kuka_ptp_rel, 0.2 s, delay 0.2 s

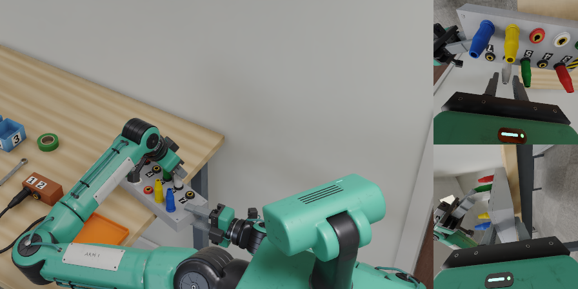R joints 52 -19 -89 66 -5 5 -33, 417 474 22, 1 100 -1, 0 -1 -100, 40. L joints -33 74 45 114 88 -76 -11, 477 538 106, 45 -21 -87, 40 91 -1, 32. Torso joints 523. Camera -701 -144 1438, 66 32 -68, 43 -90 0

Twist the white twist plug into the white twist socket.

R: GRIP(29.6)
L: PTP_REL {A1 -0.21, A2 -0.36, A3 -0.85, A4 0.06, A5 -0.74, A6 0.95, A7 -0.23}
